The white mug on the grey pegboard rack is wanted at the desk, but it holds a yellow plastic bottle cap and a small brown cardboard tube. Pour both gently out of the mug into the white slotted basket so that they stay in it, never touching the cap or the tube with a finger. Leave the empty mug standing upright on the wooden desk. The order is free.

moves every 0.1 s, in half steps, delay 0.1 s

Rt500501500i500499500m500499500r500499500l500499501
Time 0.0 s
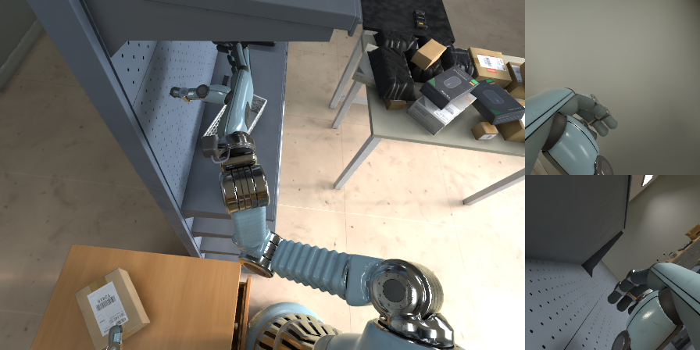C562 R479591351413509548545478586108t516523626i525655627m507655627r489656622l472656603e516670286 L442623240472483595596501528108t516477626i525345627m507345627r489344622l472344603e499673147

R502504500500498498500t500502501i500498501r500496500l500498502
R506512500500494496500t500510502i500492503m500496501
R512526500502486490500t500503501i500497501m500499501
R516538500504480486500t500509501i499493502m500496501 L502498500
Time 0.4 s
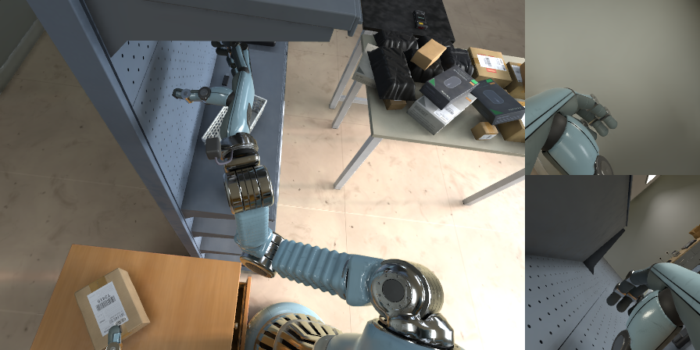C562 R480593351411511545542477588106t516529628i525650629m507653628r489652622l472654605e517671286 L441623239472483595596501528108t516477626i525345627m507345627r489344622l472344603e499673147

R520548501504476482500t500497498i500502498m500499499
R522552499505472480500i500502498
R522552499505472478500
R520552499505472480500e577532532
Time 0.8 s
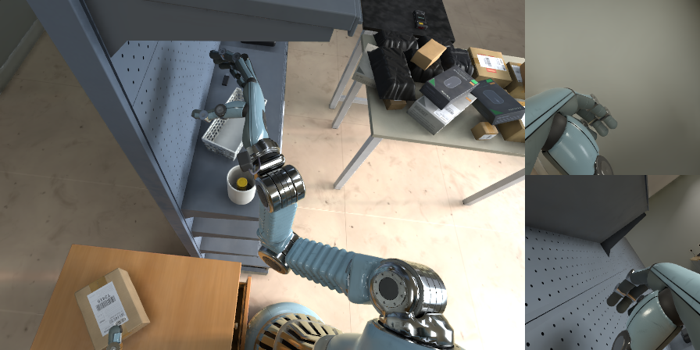C562 R484604350407522528520469593107t516528626i525651628m507651627r489652622l472654605e529680290 L442623239472483595596501528108t516477626i525345627m507345627r489344622l472344603e499673147

R520552497505472480500t500499500e583530530
R520552497505472478500e585524526
R520552497503472478500e587520524
R520554495503472480500e589518521
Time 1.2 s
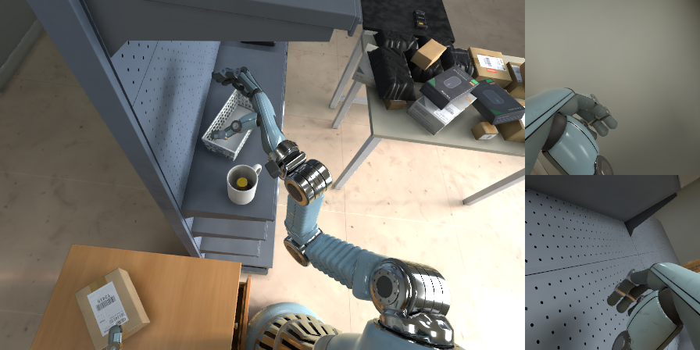C562 R488617349407537509495465593108t516527626i525651627m507651627r489652622l472654605e547687296 L442622240472483595596501528108t516477626i525345627m507345627r489344622l472344603e499673147

R520554495505472480500
R520554495505472480500
R522554493505472480500
R522554493505474480500
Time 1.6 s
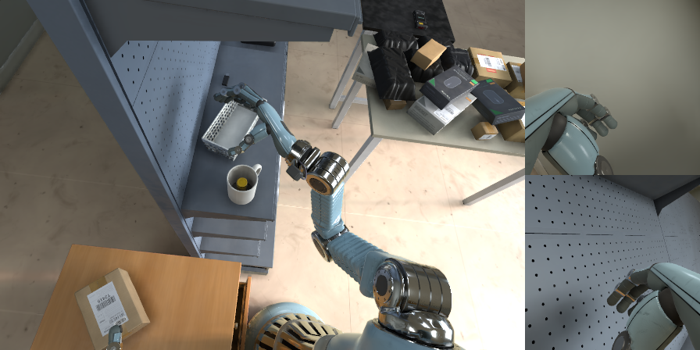C562 R493629347414550492470464588108t516527626i525651627m507651627r489652622l472654605e567690300 L442623240472483595596501528108t516477626i525345627m507345627r489344622l472344603e499673147

R522554493503474478500
R520554491503472478500
R520554491505472480500
R520554491505472480500
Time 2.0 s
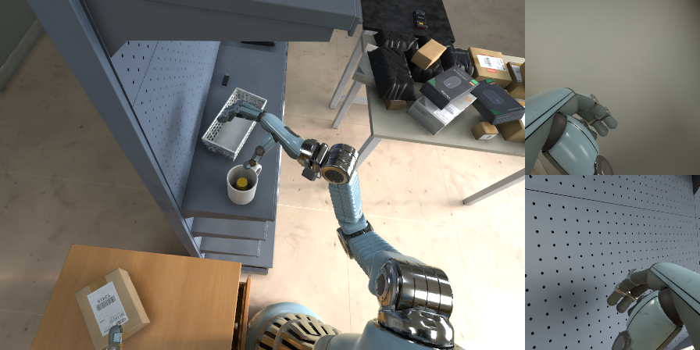C562 R498642345427564477447468579108t516527626i525651627m507651627r489652622l472654605e585689301 L442622240472483595596501528108t516477626i525345627m507345627r489344622l472344603e499673147

R520556491505472478500
R520556491505474478500
R518552491504476482500
R516544490502478484500e524488505
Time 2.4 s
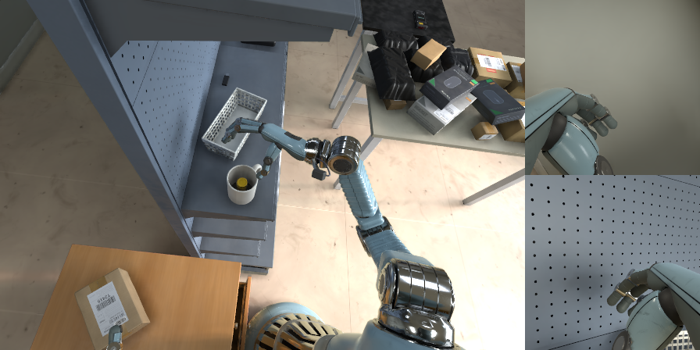C562 R503655342444575466428475565108t516527626i525651627m507651627r489652622l472654605e597685302 L442622240472483595596501528108t516477626i525345627m507345627r489344622l472344603e499673147

R512534492502482486500e514490506
R508522496502488490500
R504512498
R502504498500498498500
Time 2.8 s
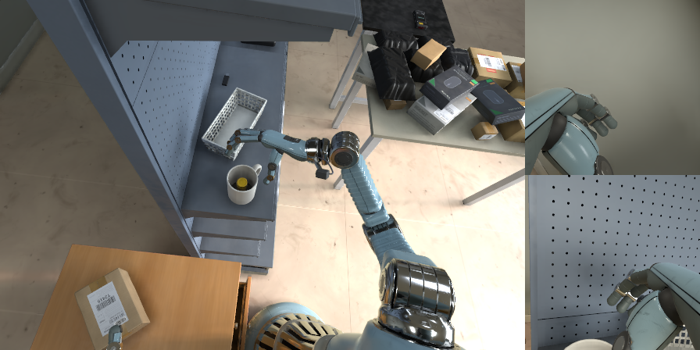C562 R506662341455580461419481555108t516527626i525651627m507651627r489652622l472654605e601683303 L442622240472483595596501528108t516477626i525345627m507345627r489344622l472344603e499673147

hold
hold
R500502500
R494520494
R490540488
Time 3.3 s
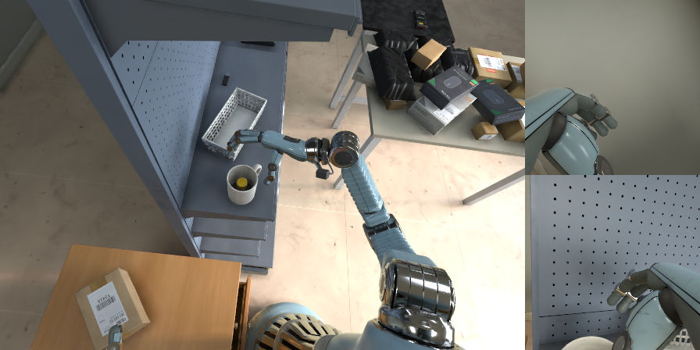C562 R506662341455580461418481555108t516527626i525651627m507651627r489652622l472654605e602683303 L442623240472483595596501528108t516477626i525345627m507345627r489344622l472344603e499673147

R486554484
R487560482
R489552482
R492538486
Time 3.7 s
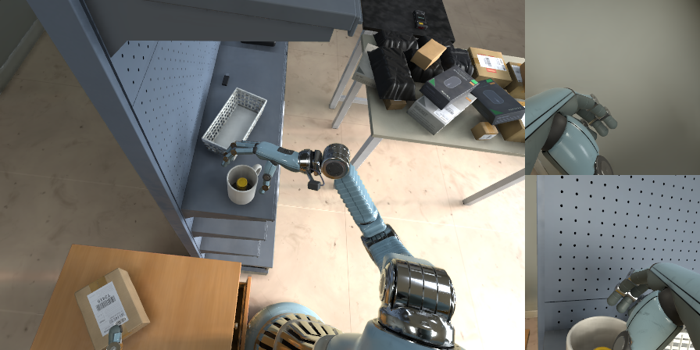C562 R503673338455580461419481555108t516527626i525651627m507651627r489652622l472654605e601687295 L442623240472483595596501528108t516477626i525345627m507345627r489344622l472344603e499673147

R496526492
R498514496
R500506498
hold
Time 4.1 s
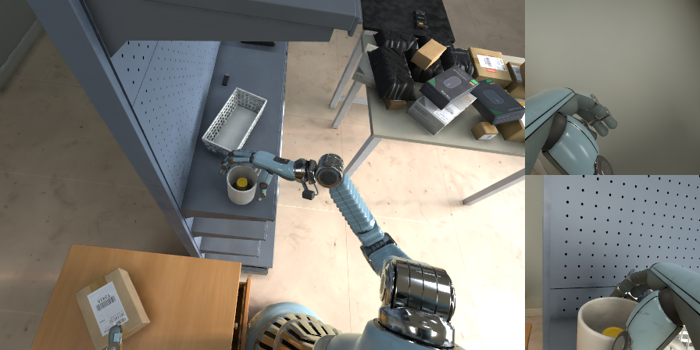C562 R502680335455580461419481555108t516527626i525651627m507651627r489652622l472654605e601689291 L442622240472483595596501528108t516477626i525345627m507345627r489344622l472344603e499673147

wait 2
Rt500504502i500495500m500495500r500495500l500496501
Rt500505502
Rt500504501i500495500m500495500r500495500l500495500
Rt500502501i500495500m500495500r500495500l500495500
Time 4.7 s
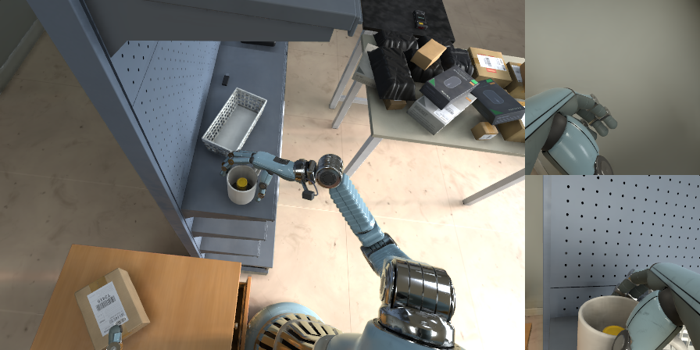C562 R502680335455580461419481555101t516530628i525647627m506647627r489648622l472650606e601689291 L442622240472483595596501528108t516477626i525345627m507345627r489344622l472344603e499673147

Rt500504500i500495500m500495500r500495500l500495500
Rt500505498i500495500m500495500r500495500l500495500
Rt500504498i500495500m500495500r500495500l500496500
Ri500495500m500495500r500495500l500496500
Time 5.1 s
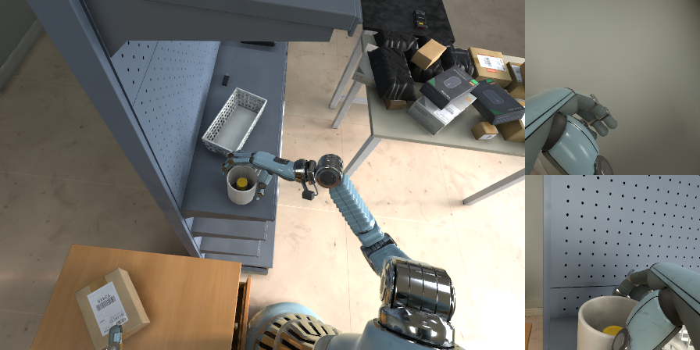C562 R502680335455580461419481555090t516535628i525641627m506641627r489642622l473643606e601689291 L442623240472483595596501528108t516477626i525345627m507345627r489344622l472344603e499673147

Ri500495500m500495500r500495500l500496500
Rt500503501i500497501m500498501r500495500l500496500
Rt500511504i500490502m500494501
Rt500521504i499484502m500490501r500496501
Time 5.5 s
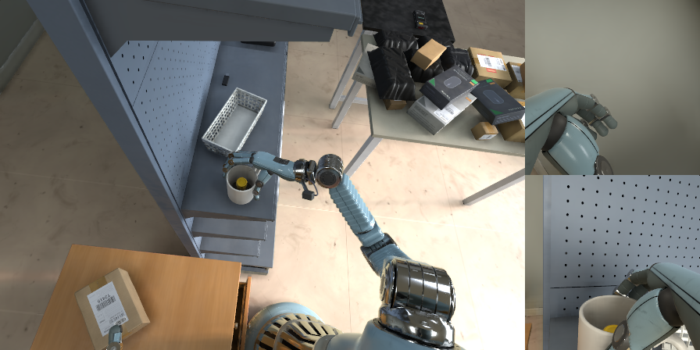C562 R502680335455580461419481555090t516533627i525639627m506640627r489636622l473637607e601689291 L442622240472483595596501528108t516477626i525345627m507345627r489344622l472344603e499673147

R500496498t501523502i499482501m500490500r500495501
R502492498t501518500i499483500m500490499r500495500
R504478500r500495500
R506460504504500498500i499482500
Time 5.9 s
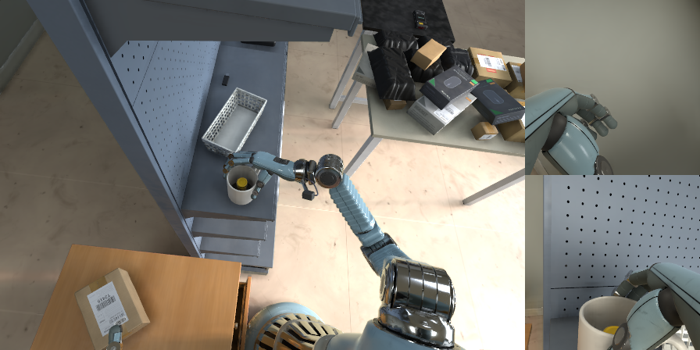C562 R502679335455580461419481555079t516541630i525636628m506638628r488634623l473636607e602689291 L442623240472483595596501528108t516477626i525345627m507345627r489344622l472344603e499673147

R508440512510500494500m500489500e495480544
R509424526518500491500
R509424538522502487500
R507432546526502485500
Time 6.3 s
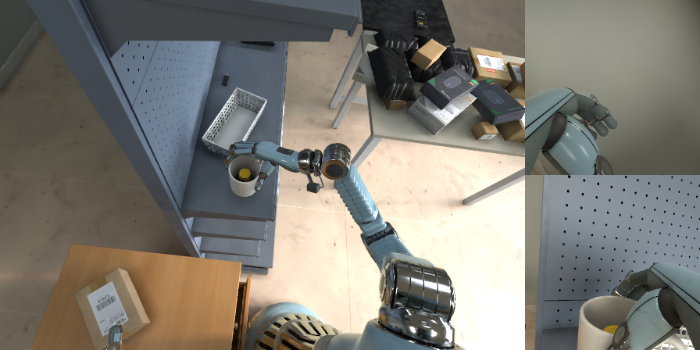C562 R504668339459585467418481554081t516540630i525637628m506638628r488634623l473636607e601685300 L442622240472483595596501528108t516477626i525345627m507345627r489344622l472344603e499673147

R503444550528500483500
R501458552530500483500
R498470554530500485500
R496480554528500485500
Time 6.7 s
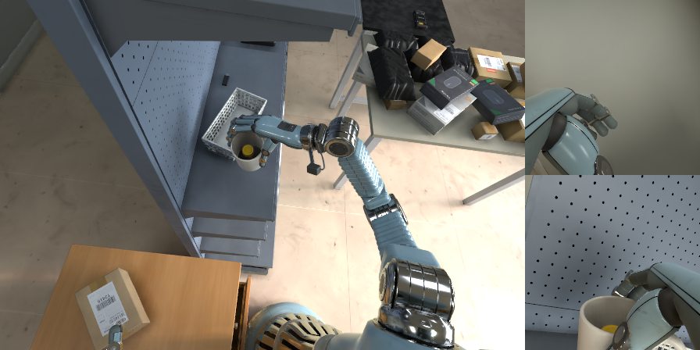C562 R505657350470594486416481550081t516540630i525637628m506638628r488634623l473636607e600672315 L442623240472483595596501528108t516477626i525345627m507345627r489344622l472344603e499673147

R497486546524500487500
R497492532518500489500
R497494518512500494500
hold
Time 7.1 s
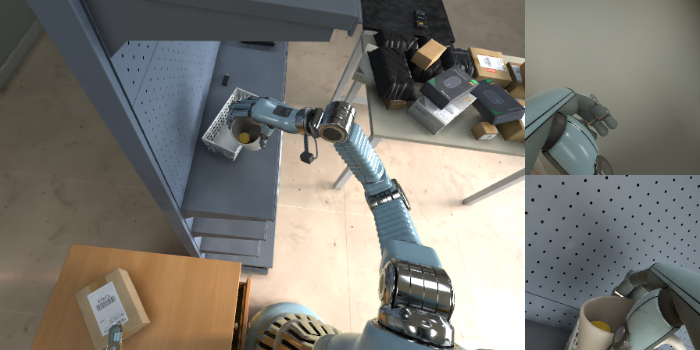C562 R505654361480598502413482546081t516540630i525637628m506638628r488634622l473636607e599665322 L442623240472483595596501528108t516477626i525345627m507345627r489344622l472344603e499673147

hold
hold
hold
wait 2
R502498496502500498500
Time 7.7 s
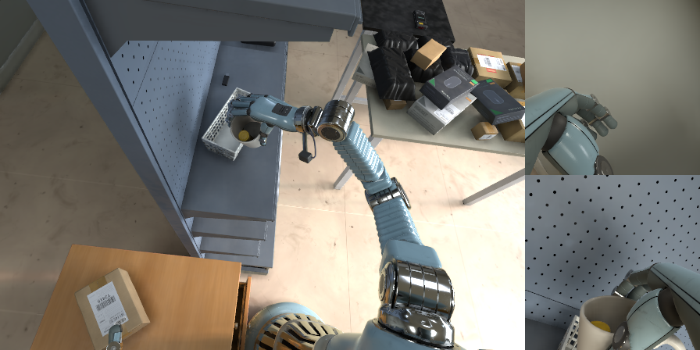C562 R505654362481598504413481546081t516540630i525637628m506638628r488634622l473636607e599665322 L442623240472483595596501528108t516477626i525345627m507345627r489344622l472344603e499673147

hold
R500496498
hold
R500496500
R500496506504500498500
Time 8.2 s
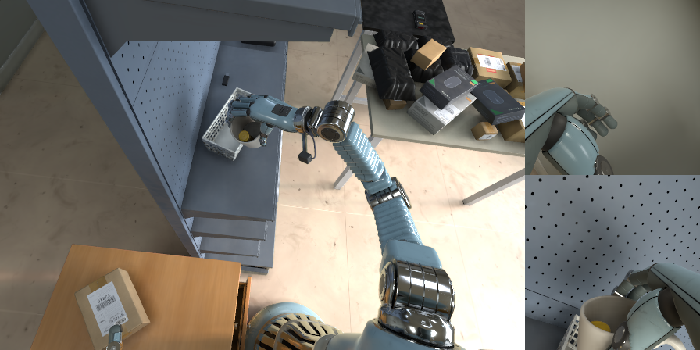C562 R505654362481598505413481546081t516540630i525637628m506638628r488634622l473636607e599665322 L442623240472483595596501528108t516477626i525345627m507345627r489344622l472344603e499673147

R500496514510502494500
R497496528518502487500
R497498540527500481500
R495500548531500479500
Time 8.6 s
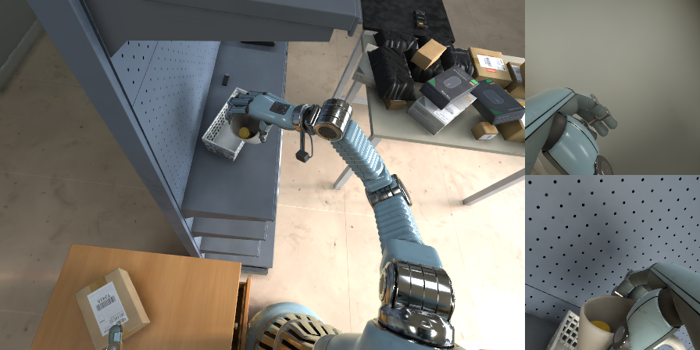C562 R504654366487598512413483546081t516540630i525637628m506638628r488634623l473636607e599662324 L442623240472483595596501528108t516477626i525345627m507345627r489344622l472344603e499673147

R495504546531502477500
R493508544533502479500
R493512542533500479500
R493516538533500477500
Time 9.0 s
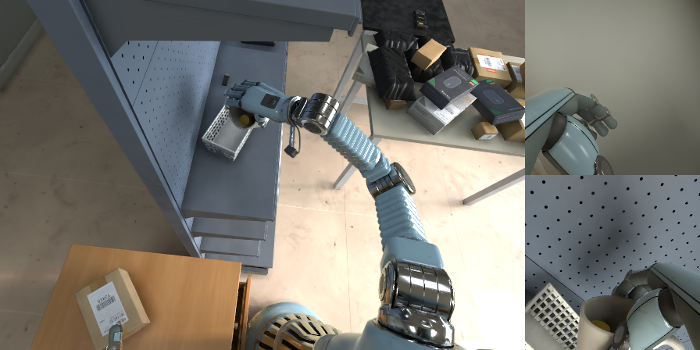C562 R504656378503594534411487543081t516540630i525637628m506638628r488634623l473636607e597656328 L442623240472483595596501528108t516477626i525345627m507345627r489344622l472344603e499673147

R493518534533500477500
R491520530533498479500i497481500r501495500
R493522528533498479500
R493522524533498479500
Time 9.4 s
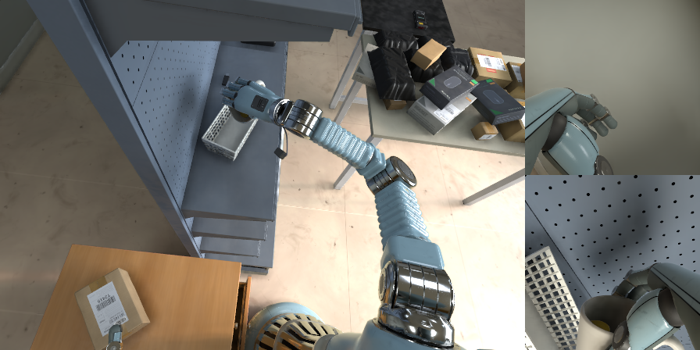C562 R503660387518582555409493540081t516540630i525637628m506638628r488634622l473636607e596652330 L442623240472483595596501528108t516477626i525345627m507345627r489344622l472344603e499673147

R493524520533498479500
R496524518533498479500
R496522516533498479500
R498520514531498479500
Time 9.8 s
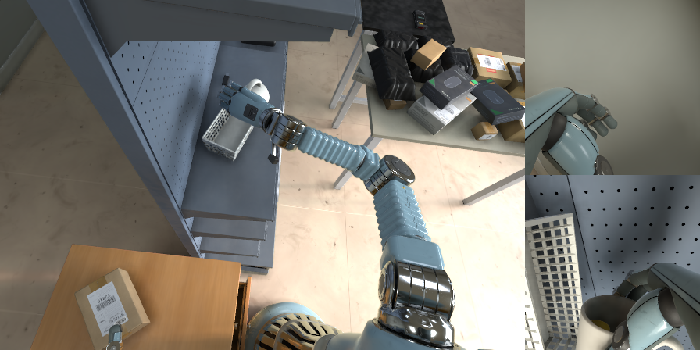C562 R502664393529562573408499538081t517540630i524637628m506638628r488634622l473636607e595652331 L442623240472483595596501528108t516477626i525345627m507345627r489344622l472344603e499673147

R498520512529498481500
R498516510527498481500
R500514508526498483500
R500510506526498483500
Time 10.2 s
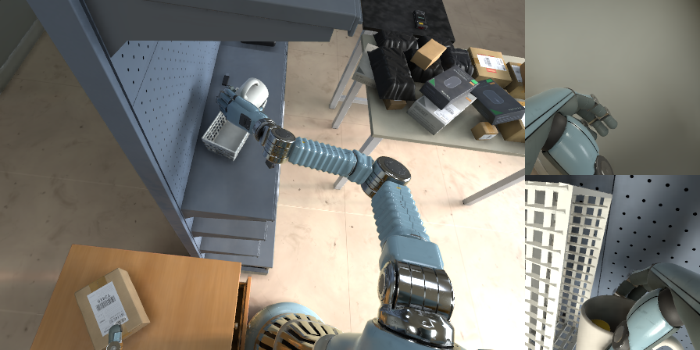C562 R502668397536540584407505538081t517540630i524637628m506638628r488633622l473636607e593654330 L442623240472483595596501528108t516477626i525345627m507345627r489344622l472344603e499673147

R502510506524498483500
R502506506522496485500
R502506506522496485500
R502504506522498485500
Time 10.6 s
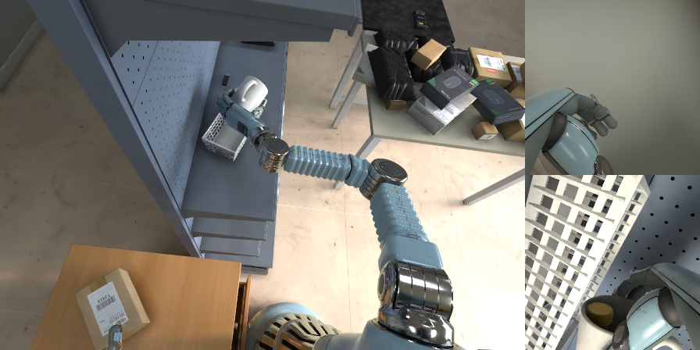C562 R502670399538519590408509537081t517540630i524637628m506638628r488634622l473636607e592655330 L442623240472483595596501528108t516477626i525345627m507345627r489344622l472344603e499673147

R502502506522498485500
R502502504520498487500t499518500i498481501r502495501
R504500504516498488500
R502500504512500492500
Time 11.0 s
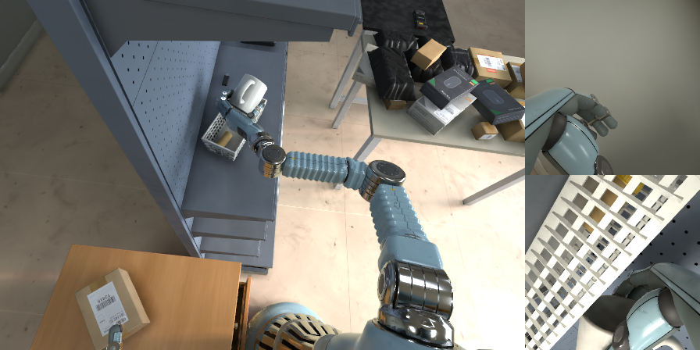C562 R502670401538499593408514538081t517540630i524637628m506638628r488634623l473636607e592656329 L441623240472483595596501528108t516477626i525345627m507345627r489344622l472344603e499673147

R502498502508500496500
hold
R502498498500500498500
hold
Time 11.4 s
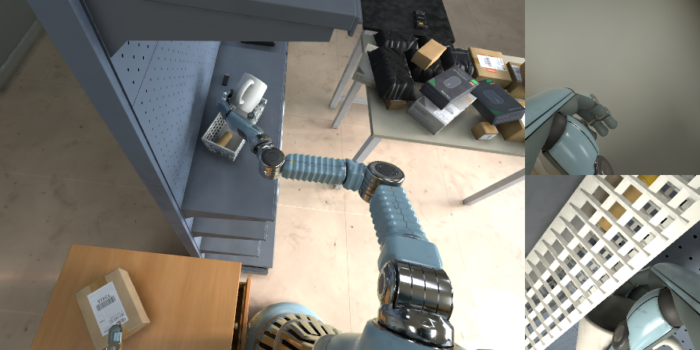C562 R502670401537492592409515538082t517539629i525638628m506639628r489634623l473636607e592657329 L441623240472483595596501528108t516477626i525345627m507345627r489344622l472344603e499673147

hold
R496492488496500502500
R491486472490498504500
R481478449482496505500
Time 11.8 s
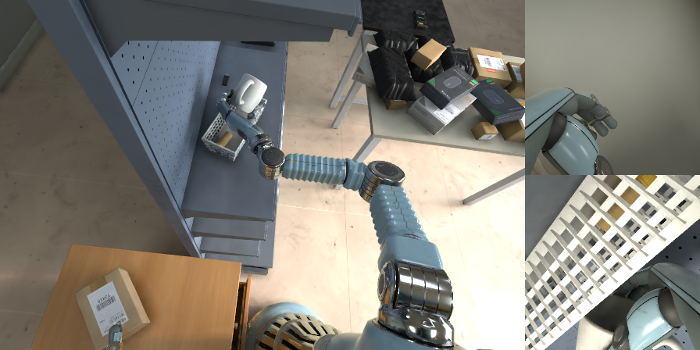C562 R502670401537494593409516538082t516539629i525638628m506639628r489634623l473636607e592657329 L442623240472483595596501528108t516477626i525345627m507345627r489344622l472344603e499673147

R476472431474494509500
R474470421470494511500
R476472415468494511500
R480476413466494509500
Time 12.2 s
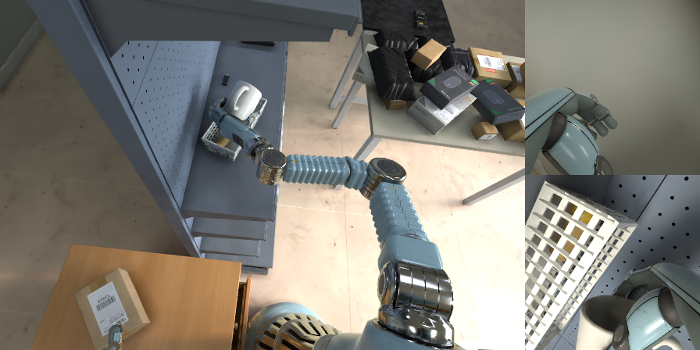C562 R497666387533513593406516531082t516539629i525638628m506639628r489634623l473636607e591654330 L442623240472483595596501528108t516477626i525345627m507345627r489344622l472344603e499673147

R482480413466494509500e486492508
R484482412468492511500e484500504
R486486412468494511500t498518501m500489499r501496500e482510499
R488488412466494509500
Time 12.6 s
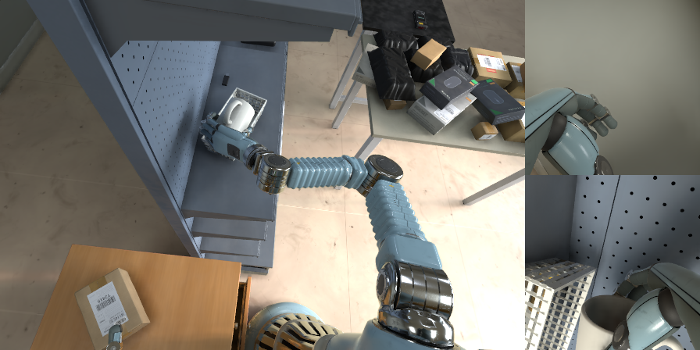C562 R493663368526539588404516522082t516539629i525638628m506639628r489634623l473636607e588654331 L442623240472483595596501528108t516477626i525345627m507345627r489344622l472344603e499673147

R488492412466494509500
R490496412466494509500
R490498412466494509500
R490500414466492509500
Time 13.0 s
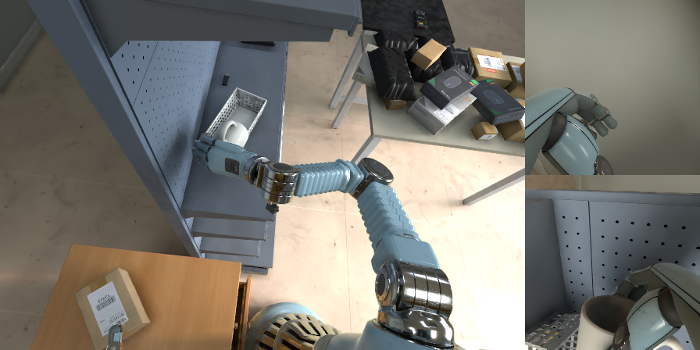C562 R490663349519562576402513513080t515542630i525637628m506639628r489634623l473636607e583657331 L442623240472483595596501528108t516477626i525345627m507345627r489344622l472344603e499673147

R490504414466492509500
R492510414466494509500
R490514416466494509500
R490518418466494509500
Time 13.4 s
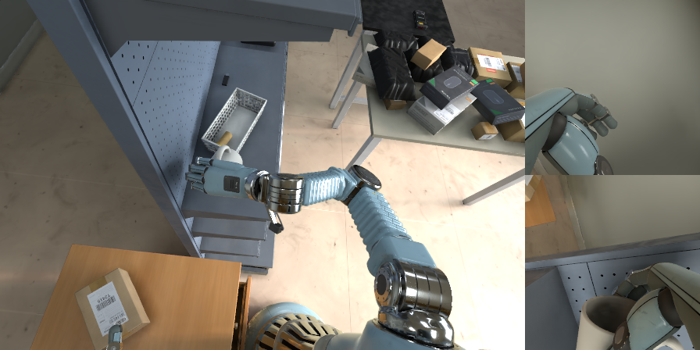C562 R487665329510580559401509505079t515542630i525637628m506639628r489634623l473636607e577663328 L442623240472483595596501528108t516477626i525345627m507345627r489344622l472344603e499673147

R490522418466494509500
R490528420466494507500
R490532424466494507500
R490540428466494507500
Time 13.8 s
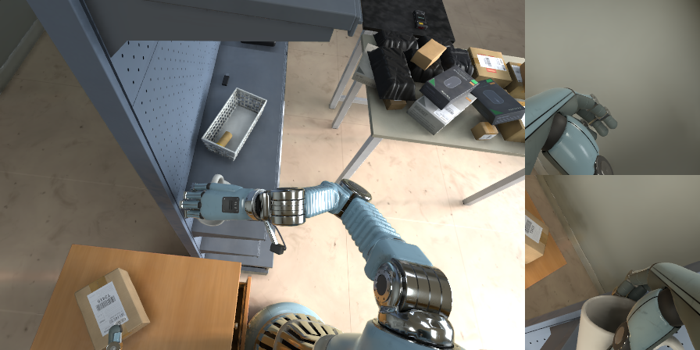C562 R485671311502593536400503499079t515542630i525637628m506639628r489634623l473636607e574672321 L442623240472483595596501528108t516477626i525345627m507345627r489344622l472344603e499673147

R492548430466494507500
R492554432468496507500
R492560436468496509500
R492568438468494509500t501516500i498480501m500488499r501495500
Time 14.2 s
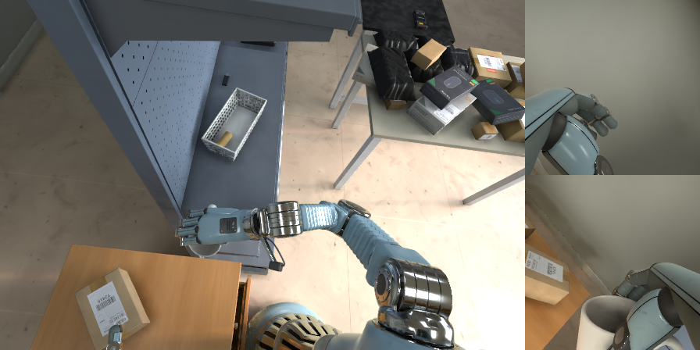C562 R482682294496599511400497495079t515542630i525637628m506639628r489634623l473636607e578683310 L442623240472483595596501528108t516477626i525345627m507345627r489344622l472344603e499673147

R494572440468494507500e546540427
R494576444468496507500
R494580446470496507500
R493584448470496505500
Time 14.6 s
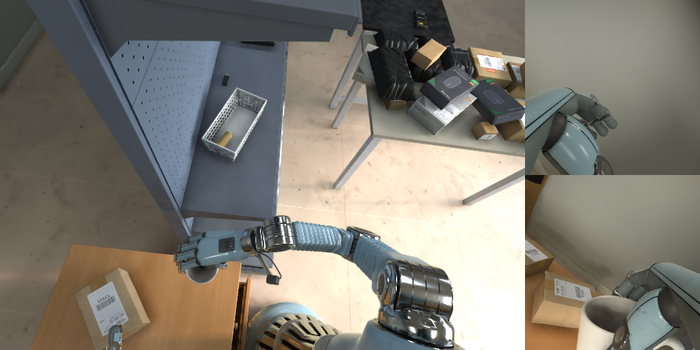C562 R480698280490599486401489493081t515540629i524637628m506638628r489634623l473636607e588691295 L442623240472483595596501528108t516477626i525345627m507345627r489344622l472344603e499673147

R493588452470498505500
R493592454472498507500
R493596456474496507500
R495596460478496505500e500504486
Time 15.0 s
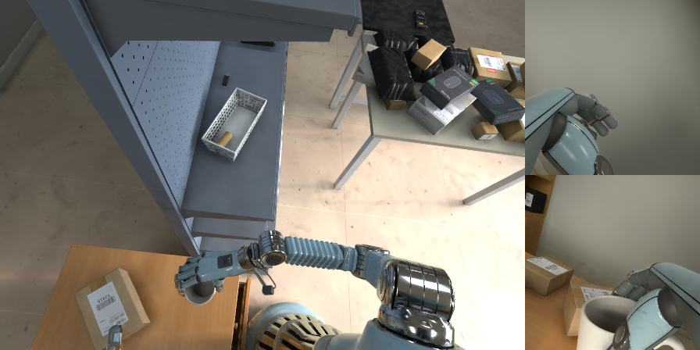C562 R478717268486592464402483493081t515540629i524637628m506638628r489634623l473636607e594694285 L442623240472483595596501528108t516477626i525345627m507345627r489344622l472344603e499673147

R497594468482498503500
R497580478486500502500
R498562490492500502500
R500544496
